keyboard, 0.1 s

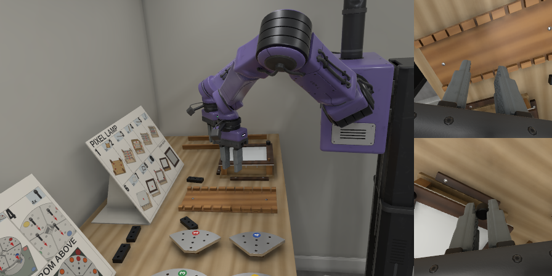R -6 419 1177, -1 100 0, -47 -1 88, 17. L 43 403 879, 0 100 0, -77 0 64, 34. Base. Camera 531, -3 33 94, 100 8 0

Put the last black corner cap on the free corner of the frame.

R> d19 s14 q2 x17
